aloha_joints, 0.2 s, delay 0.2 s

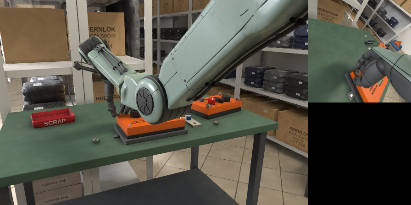R joints -18 40 70 -35 -96 65, 760 108 80, 0 0 -100, 58 -81 0, 34, tips 20 30 149, 31 84 150, 8 82 150, -13 49 79. Torso joints 661. Base. Camera -110 280 367, 90 -32 -28, -34 -94 0
[-0.320, 0.700, 1.218, -0.616, -1.678, 1.127, 0.29, 0.020, 0.030, 0.149, 0.031, 0.084, 0.150, 0.008, 0.082, 0.150, -0.013, 0.049, 0.079, 0.661, 0.000, 0.000, 0.000]

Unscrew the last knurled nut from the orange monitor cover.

[-0.320, 0.699, 1.211, -0.616, -1.673, 1.131, 0.21, 0.020, 0.034, 0.149, 0.031, 0.079, 0.149, 0.008, 0.074, 0.150, -0.013, 0.049, 0.080, 0.661, 0.000, 0.000, 0.000]
